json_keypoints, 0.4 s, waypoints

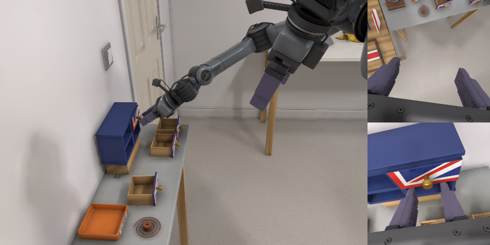R 623 -589 154, 70 -40 -59, -49 -87 0, 40. L 550 67 545, 15 -34 -93, -83 -55 7, 94. Base. Camera 904 517 819, -32 -79 -52, -92 40 -5
{"right": {"points": [538.8, -541.0, 224.3, 638.0, -563.1, 153.9, 608.5, -615.0, 153.9]}, "left": {"points": [531.9, 108.4, 656.3, 503.0, 35.6, 548.9, 597.9, 98.5, 541.4]}, "base": [0.0, 0.0, 0.000]}

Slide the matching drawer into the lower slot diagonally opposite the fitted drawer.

{"right": {"points": [468.7, -503.4, 198.4, 567.9, -525.3, 127.9, 538.4, -577.2, 127.9]}, "left": {"points": [531.8, 108.4, 656.1, 502.9, 35.7, 548.7, 597.7, 98.6, 541.2]}, "base": [0.0, 0.1, 0.000]}
